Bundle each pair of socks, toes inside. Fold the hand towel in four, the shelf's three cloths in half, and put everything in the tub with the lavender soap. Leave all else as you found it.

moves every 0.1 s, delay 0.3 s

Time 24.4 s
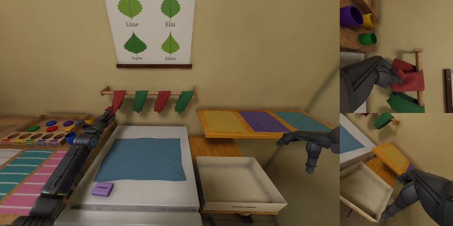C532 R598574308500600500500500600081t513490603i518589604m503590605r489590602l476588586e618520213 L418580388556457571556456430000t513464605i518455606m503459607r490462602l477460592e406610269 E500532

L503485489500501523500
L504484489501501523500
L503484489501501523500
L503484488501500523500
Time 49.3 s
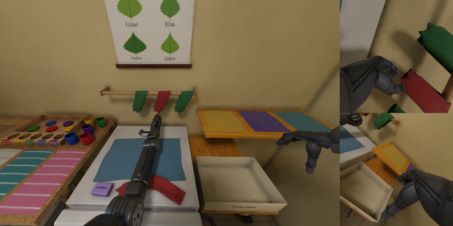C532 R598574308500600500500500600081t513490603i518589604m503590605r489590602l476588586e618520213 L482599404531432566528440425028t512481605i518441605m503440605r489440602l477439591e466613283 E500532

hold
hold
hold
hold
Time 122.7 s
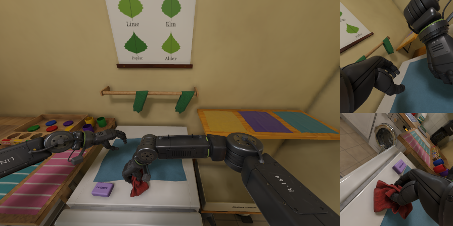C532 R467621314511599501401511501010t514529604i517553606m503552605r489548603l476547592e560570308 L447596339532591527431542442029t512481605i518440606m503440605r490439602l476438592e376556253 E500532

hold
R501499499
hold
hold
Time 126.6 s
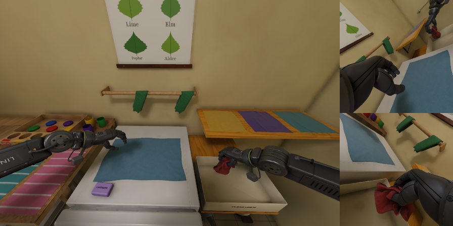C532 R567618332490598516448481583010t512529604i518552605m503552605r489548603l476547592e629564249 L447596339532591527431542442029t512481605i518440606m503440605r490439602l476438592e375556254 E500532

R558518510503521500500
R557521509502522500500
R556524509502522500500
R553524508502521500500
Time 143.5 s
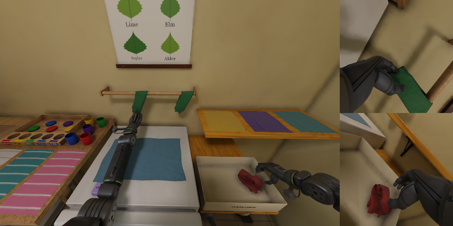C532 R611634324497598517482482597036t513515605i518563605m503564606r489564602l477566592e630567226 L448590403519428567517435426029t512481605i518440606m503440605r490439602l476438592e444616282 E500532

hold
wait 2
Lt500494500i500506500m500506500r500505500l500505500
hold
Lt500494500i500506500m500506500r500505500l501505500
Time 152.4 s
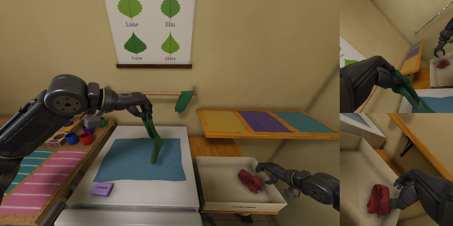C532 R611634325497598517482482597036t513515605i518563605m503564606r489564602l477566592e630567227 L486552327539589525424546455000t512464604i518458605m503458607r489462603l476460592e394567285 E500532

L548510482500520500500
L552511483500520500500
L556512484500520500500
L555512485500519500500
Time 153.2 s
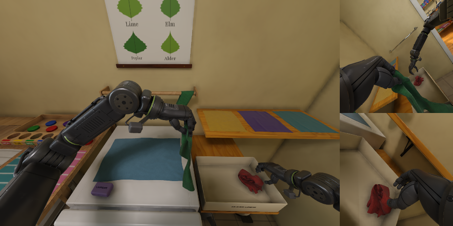C532 R611634324497598517483482597036t513515605i518563605m503564606r489564602l477566592e630567226 L518559315542591502409542495000t512464604i518458605m503458607r489462603l476460592e419570302 E500532

hold
hold
hold
hold
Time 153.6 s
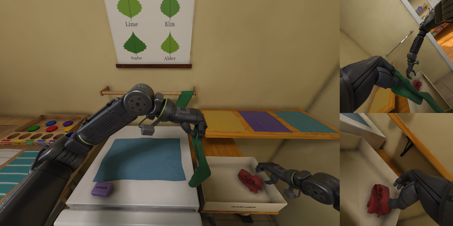C532 R611634324497598518482482597036t513515605i518563605m503564606r489564602l477566592e630568226 L524560313542591500409542500000t512464604i518458605m503458607r489462603l476460592e423571304 E500532

hold
hold
hold
hold
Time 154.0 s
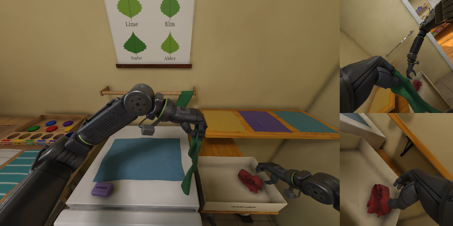C532 R611634324497598517482482597036t513515605i518563605m503564606r489564602l477566592e630567226 L524560313542591500409542500000t512464604i518458605m503458607r489462603l476460592e423571304 E500532

hold
hold
hold
hold
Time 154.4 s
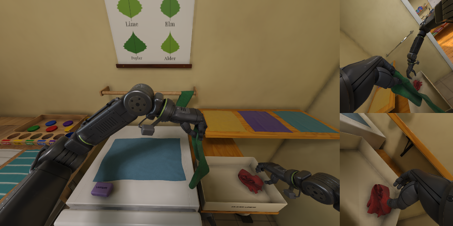C532 R611634324497598517482482597036t513515605i518563605m503564606r489564602l477566592e630567226 L524560313543591500409543500000t512464604i518458605m503458607r489462603l476460592e423571304 E500532

hold
hold
hold
hold
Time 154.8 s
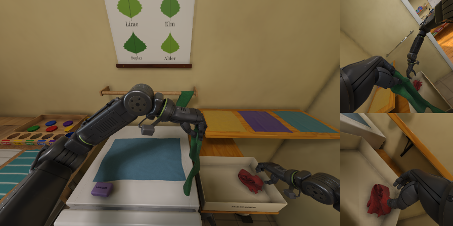C532 R611634324497598517482482597036t513515605i518563605m503564606r489564602l477566592e630567226 L524560313543591500409543500000t512464604i518458605m503458607r489462603l476460592e423571304 E500532

hold
hold
hold
hold
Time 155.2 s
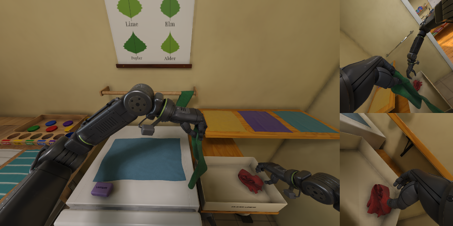C532 R611634324497598517482482597036t513515605i518563605m503564606r489564602l477566592e630567226 L524560313543591500409543500000t512464604i518458605m503458607r489462603l476460592e423571304 E500532

hold
hold
hold
hold
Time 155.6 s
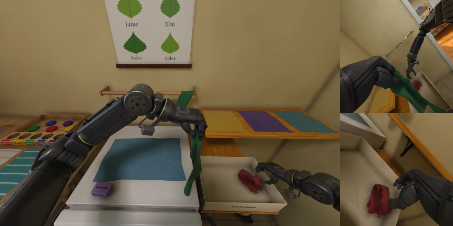C532 R611634324497598517482482597036t513515605i518563605m503564606r489564602l477566592e630567226 L524560313543591500409543500000t512464604i518458605m503458607r489462603l476460592e423571304 E500532

hold
hold
hold
hold
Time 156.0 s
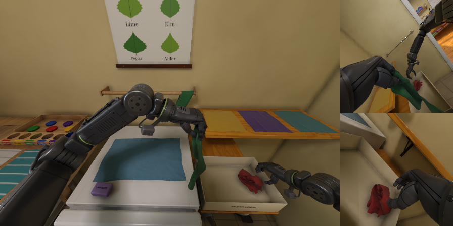C532 R611634324497598517482482597036t513515605i518563605m503564606r489564602l477566592e630567226 L524560313543591500409543500000t512464604i518458605m503458607r489462603l476460592e423571304 E500532

hold
hold
hold
hold
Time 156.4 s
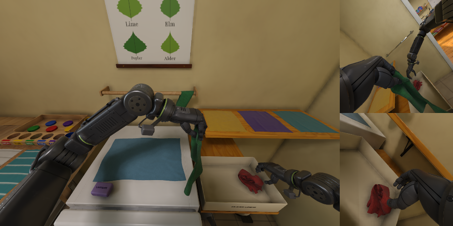C532 R611634324497598517482482597036t513515605i518563605m503564606r489564602l477566592e630567226 L524560313543591500409543500000t512464604i518458605m503458607r489462603l476460592e423571304 E500532

hold
hold
hold
hold
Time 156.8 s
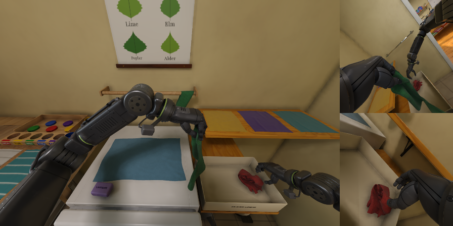C532 R611634324497598517482482597036t513515605i518563605m503564606r489564602l477566592e630567226 L524560313543591500409543500000t512464604i518458605m503458607r489462603l476460592e423571304 E500532

hold
hold
hold
hold
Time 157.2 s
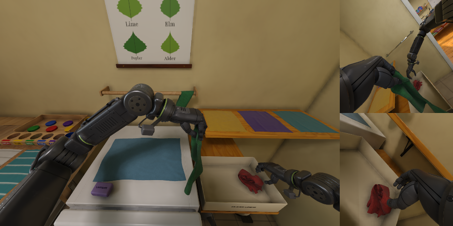C532 R611634324497598517482482597036t513515605i518563605m503564606r489564602l477566592e630567226 L524560313543591500409543500000t512464604i518458605m503458607r489462603l476460592e423571304 E500532

hold
hold
hold
hold
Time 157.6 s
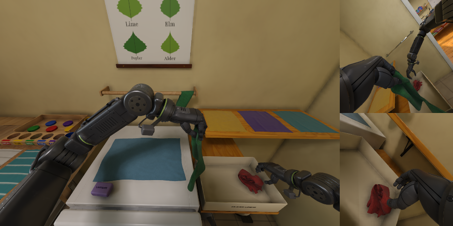C532 R611634324497598517482482597036t513515605i518563605m503564606r489564602l477566592e630567226 L524560313543591500409543500000t512464604i518458605m503458607r489462603l476460592e423571304 E500532

hold
hold
hold
hold
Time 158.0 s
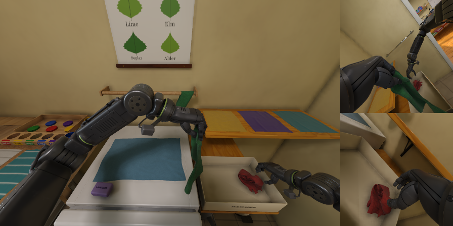C532 R611634324497598517482482597036t513515605i518563605m503564606r489564602l477566592e630567226 L524560313543591500409543500000t512464604i518458605m503458607r489462603l476460592e423571304 E500532

hold
hold
hold
hold
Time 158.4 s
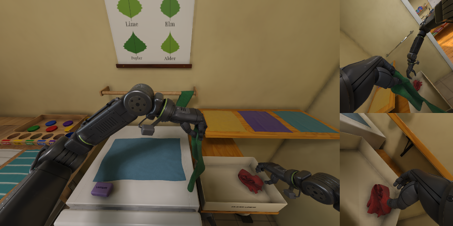C532 R611634324497598517482482597036t513515605i518563605m503564606r489564602l477566592e630567226 L524560313543591500409543500000t512464604i518458605m503458607r489462603l476460592e423571304 E500532

hold
hold
hold
hold
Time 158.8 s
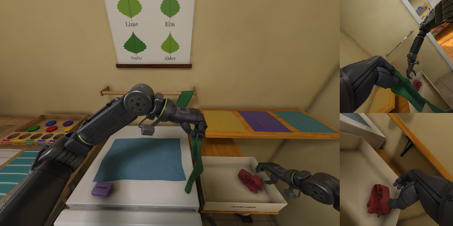C532 R611634324497598517482482597036t513515605i518563605m503564606r489564602l477566592e630567226 L524560313543591500409543500000t512464604i518458605m503458607r489462603l476460592e423571304 E500532

hold
hold
L506510500
L511520501499500500500
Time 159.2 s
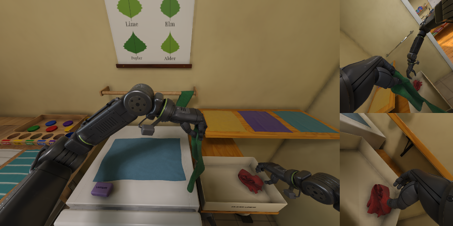C532 R611634324497598517482482597036t513515605i518563605m503564606r489564602l477566592e630567226 L524560313543591500409543500000t512464604i518458605m503458607r489462603l476460592e423571304 E500532

L507528501
L495529500
L480528499
L471527498
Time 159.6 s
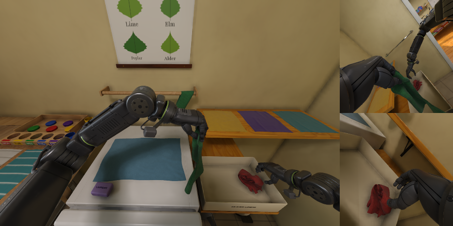C532 R611634324497598518482482597036t513515605i518563605m503564606r489564602l477566592e630567226 L525563314542591500409542500000t512464604i518458605m503458607r489462603l476460592e424572304 E500532

L467526498
L468526498500500500500
L470526499500500499500
L471526499e472513477
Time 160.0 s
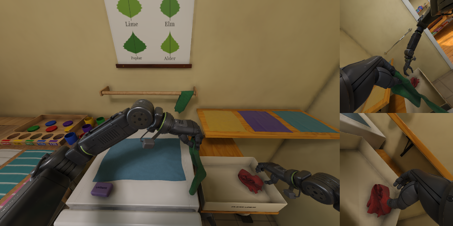C532 R611634324497598517482482597036t513515605i518563605m503564606r489564602l477566592e630567226 L522572314543590500410543499000t512464604i518458605m503458607r489462603l476460592e419579300 E500532

L470525499500500499500
L469525498500500499500
L469525498
L470525498500500499500
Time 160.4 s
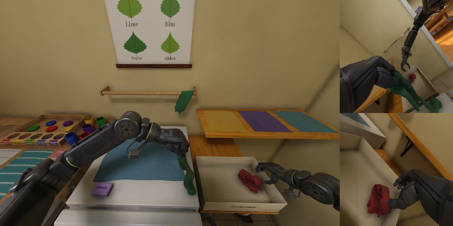C532 R611634324497598518482482597036t513515605i518563605m503564606r489564602l477566592e630567226 L512581314544590500410544499000t512464604i518458605m503458607r489462603l476460592e409585293 E500532

L470525499500500499500
L470525499500500498500
L470526499
L470526499
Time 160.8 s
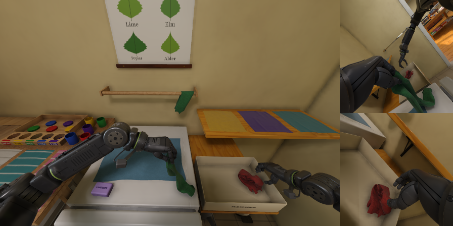C532 R611634325497598518482482597036t513515605i518563605m503564606r489564602l477566592e630567226 L502590314545589500411545499000t512464604i518458605m503458607r489462603l476460592e401589284 E500532

L471527499500500499500
L471527499500500498500
L472527499
L472527499500500497500
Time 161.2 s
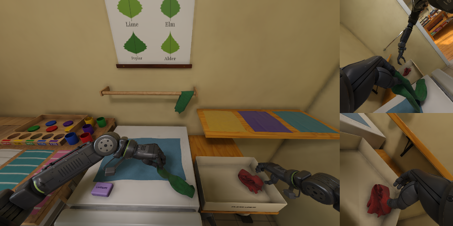C532 R611634325497598518482482597036t513515605i518563605m503564606r489564602l477566592e630567226 L492599314547588500412547499000t512464604i518458605m503458607r489462603l476460592e394592274 E500532

L472528499
L472528499500500497500
L473528499
L473528499501500498500
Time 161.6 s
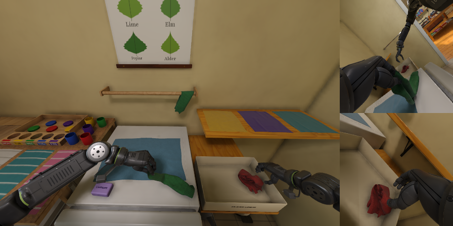C532 R611634325497598518482482597036t513515605i518563605m503564606r489564602l477566592e630567227 L483608314549587500413549499000t512464604i518458605m503458607r489462603l476460592e389593265 E500532

L473528499501500498500
L472528498500500497500e495501485
L472528498500500497500
L472528498500500497500
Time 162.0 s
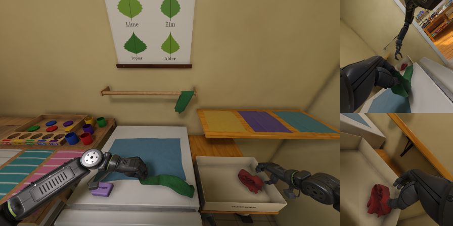C532 R611634325497598518482482597036t513515605i518563605m503564606r489564602l477566592e630567227 L474617314552586500414552499000t512464604i518458605m503458607r489462603l476460592e386595258 E500532

L472528499500500497500
L474526499500500497500
L481519499
hold
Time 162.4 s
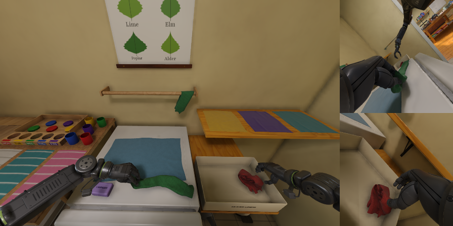C532 R611634325497598518482482597036t513515605i518563605m503564606r489564602l477566592e630567227 L465627313555584500416555499000t512464604i518458605m503458607r489462603l476460592e385595253 E500532

hold
hold
hold
hold
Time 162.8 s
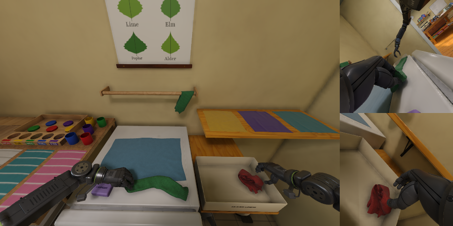C532 R611634325497598517482482597036t513515605i518563605m503564606r489564602l477566592e631567227 L458634313557582500418557499000t512464604i518458605m503458607r489462603l476460592e385597250 E500532

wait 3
Lt507465478i497521489m502512493r500498500l500498500
Lt504483491i499505497m501500497r500494500l498491501
Lt501508499i499489500m501485500r499482500l499484501
L500500500500500499500t501517500i499483501m501484499r500481500l499481500
Lt502520501i499481500m501485499l501486499
Lt501514501i500489499m500493499r501492500l501494499
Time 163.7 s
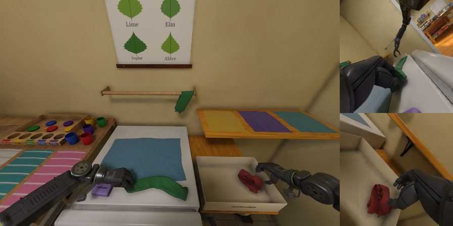C532 R611634325497598517482482597036t513515605i518563605m503564606r489564602l477566592e630567227 L458634313557582500418557499000t511464604i518458606m502457606r489460602l476458592e385597250 E500532

L500499499t500505500i500497499l502497499
hold
Lt500504501
hold
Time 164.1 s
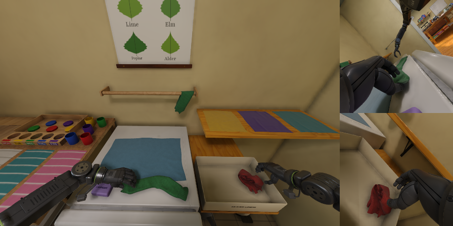C532 R611634325497598517482482597036t513515605i518563605m503564606r489564602l477566592e630567227 L458634314558582500418558499026t513478604i517439606m503440605r489441603l476439592e385598250 E500532

Lt500504501
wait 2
L492496499t500505501
L484491499
L481485500500498501500
L483480500501496502500t500499500
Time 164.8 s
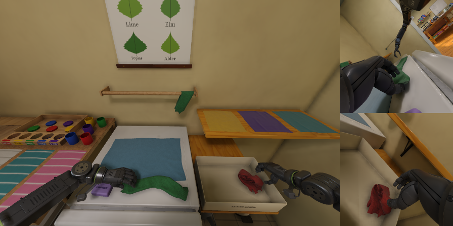C532 R611634325497598517482482597036t513515605i518563605m503564606r489564602l477566592e630567227 L458634314557582500418557499027t513480604i517440605m503440605r490440603l477438592e385597250 E500532

L488475501501494503500
L492474501501493503500t500497499
L495480501500495502500
hold
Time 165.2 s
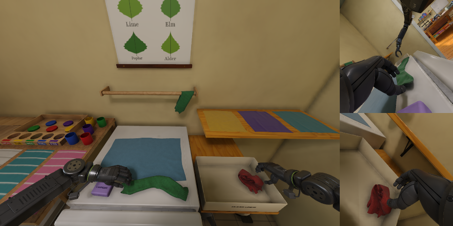C532 R611634325497598517482482597036t513515605i518563605m503564606r489564602l477566592e631567227 L453629314556583502417556497031t513483605i517440605m503440605r490440603l477438592e383594248 E500532

L499496500
hold
hold
hold
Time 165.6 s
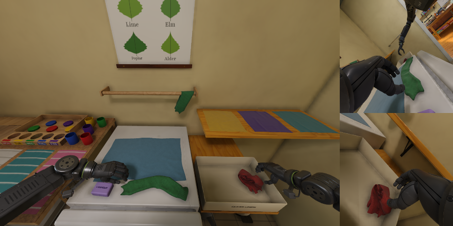C532 R611634325497598517482482597036t513515605i518563605m503564606r489564602l477566592e631567227 L451623315554584505416554493028t513481604i517440605m503440605r490440603l477438592e379588246 E500532

hold
B500499500
B500498500
B500497500
B500496500
B500495500
B500494500
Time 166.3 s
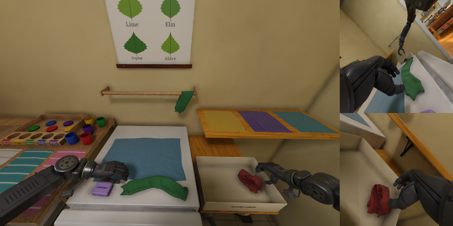C532 R611634325497598517482482597036t513515605i518563605m503564606r489564602l477566592e631567227 L451623315554584505416554493028t513481604i517440605m503440605r490440603l477438592e380588246 E500532

B500493500
B501492501
B501492501
B500491500
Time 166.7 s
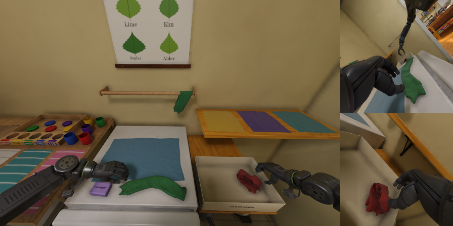C532 R611634325497598517482482597036t513515605i518563605m503564606r489564602l477566592e631567227 L451623315554584505416554493028t513481604i517440605m503440605r490440603l477438592e379588246 E500532

B500490499
B501489500
B501489501
B501489500
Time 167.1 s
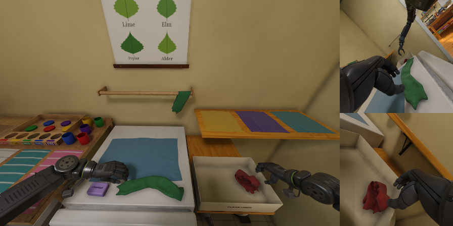C532 R611634325497598517482482597036t513515605i518563605m503564606r489564602l477566592e631567227 L451623315554584505416554493028t513481604i517440605m503440605r490440603l477438592e380588246 E500532

B501489500
B501488500
B501488500
B502488499
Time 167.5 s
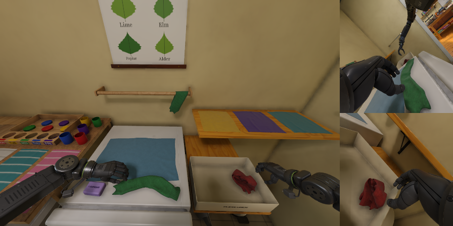C532 R611634325497598518482482597036t513515605i518563605m503564606r489564602l477566592e631567227 L451623315554584505416554493028t513481604i517440605m503440605r490440603l477438592e380588247 E500532

B502488499
B502488499
B502489499
B503489499
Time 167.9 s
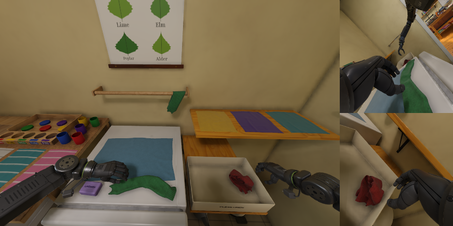C532 R611634325497598518482482597036t513515605i518563605m503564606r489564602l477566592e631567227 L451623315554584505416554493028t513481604i517440605m503440605r490440603l477438592e380588247 E500532

B503489498
B503489498
B500509499
B500519498
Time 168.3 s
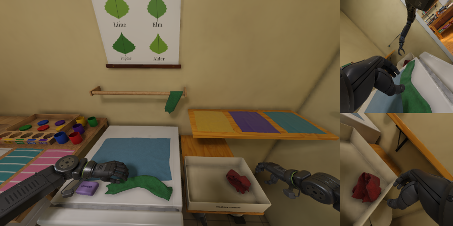C532 R611634325497598518482482597036t513515605i518563605m503564606r489564602l477566592e631567227 L451623315554584505416554493028t513481604i517440605m503440605r490440603l477438592e380588247 E500532

hold
hold
hold
hold
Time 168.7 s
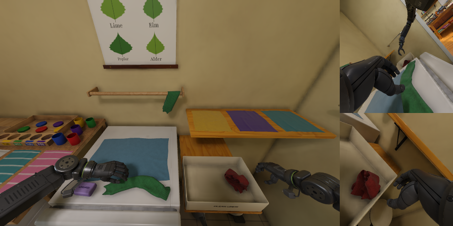C532 R610635325497598517483482597036t513515605i518563605m503564606r489564602l477566592e628567227 L450622315554584505416554493028t513481604i517440605m503440605r490440603l477438592e377588247 E500532

hold
hold
hold
hold
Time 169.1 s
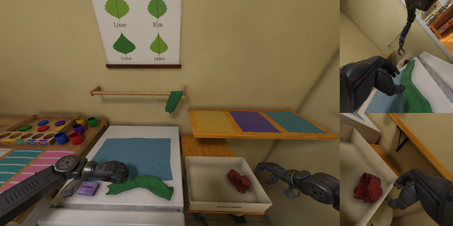C532 R611634325497598518483482597036t513515605i518563605m503564606r489564602l477566592e630567227 L451623315554584505416554493028t513481604i517440605m503440605r490440603l477438592e379588247 E500532

hold
hold
hold
hold
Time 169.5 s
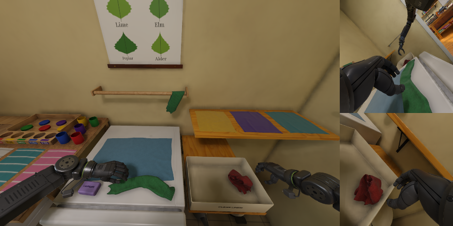C532 R611634325497598518482482597036t513515605i518563605m503564606r489564602l477566592e631567227 L451623315554584505416554493028t513481604i517440605m503440605r490440603l477438592e380588247 E500532

hold
hold
hold
hold
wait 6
